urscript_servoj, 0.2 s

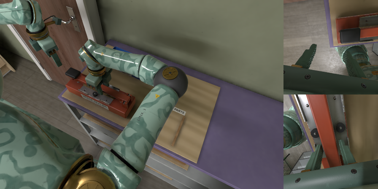R joints 104 12 -99 102 -115 97 -29, 409 10 112, 0 0 -100, 100 -1 0, 39. L joints 106 56 -84 123 142 -121 -91, 400 233 199, -1 0 -100, -35 -94 0, 66. Torso joints 316. Base. Camera 101 -322 739, 48 23 -85, 44 -90 1
servoj([1.8154, 0.2008, -1.7289, 1.7862, -2.0126, 1.6941, -0.5091]) # right
rq_move(165) # right
servoj([1.8428, 0.9805, -1.4724, 2.1430, 2.4797, -2.1147, -1.5922]) # left
rq_move(103) # left
set_torso([0.316])
set_base([0.000, 0.000, 0.0000])

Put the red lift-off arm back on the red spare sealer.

servoj([1.8658, 0.2109, -1.7012, 1.7928, -1.9736, 1.7310, -0.5327]) # right
servoj([1.8432, 0.9808, -1.4724, 2.1438, 2.4799, -2.1146, -1.5918]) # left
rq_move(102) # left
set_base([0.000, 0.000, 0.0002])
